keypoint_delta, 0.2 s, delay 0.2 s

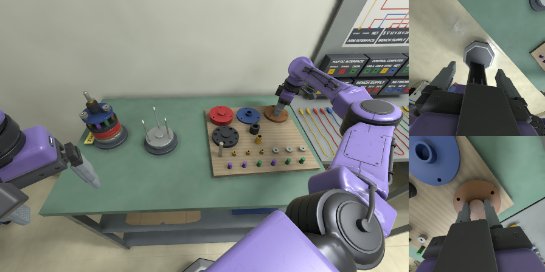R 343 543 640, -10 99 5, 44 0 90, 35. L -239 285 120, 0 100 0, 82 0 57, 94. Base. Head -34 49. Camera 592, 0 75 66, 100 0 0

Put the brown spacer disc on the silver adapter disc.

R458458489504499507495499492 L500500500 B500500500
